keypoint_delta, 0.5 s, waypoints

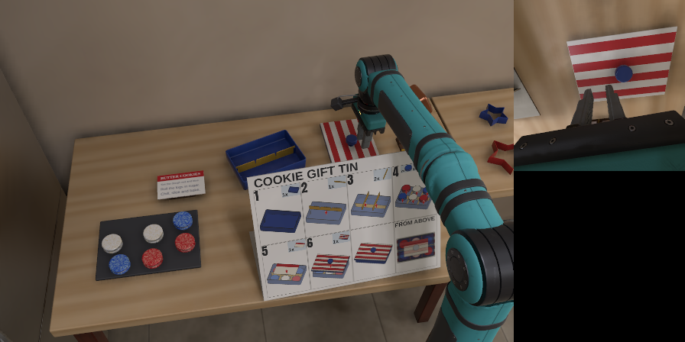R 250 1012 960, -1 100 0, -24 0 97, 22. Base. Camera 1088, -3 76 65, 100 3 0

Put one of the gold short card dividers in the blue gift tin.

R651502505498499500507499502 B500500500
